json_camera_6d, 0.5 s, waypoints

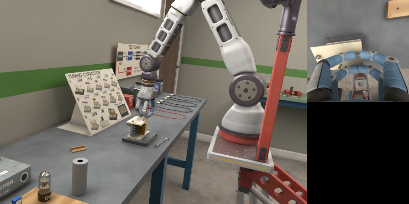R -40 71 1241, -11 97 22, 42 -16 90, 5, tips 18 -11 130, 18 10 130, -18 6 129, -18 -6 129. Base. Camera 442, 9 -97 -22
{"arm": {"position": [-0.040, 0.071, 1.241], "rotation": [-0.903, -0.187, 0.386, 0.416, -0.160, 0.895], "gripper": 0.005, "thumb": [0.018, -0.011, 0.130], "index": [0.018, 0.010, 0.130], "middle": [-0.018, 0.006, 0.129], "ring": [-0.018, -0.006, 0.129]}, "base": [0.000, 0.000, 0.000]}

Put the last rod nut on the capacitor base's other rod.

{"arm": {"position": [-0.041, 0.070, 1.255], "rotation": [-0.935, -0.018, -0.353, -0.339, -0.244, 0.909], "gripper": 0.012, "thumb": [0.018, -0.016, 0.130], "index": [0.018, 0.014, 0.130], "middle": [-0.018, 0.010, 0.130], "ring": [-0.018, -0.010, 0.130]}, "base": [0.000, 0.000, 0.000]}
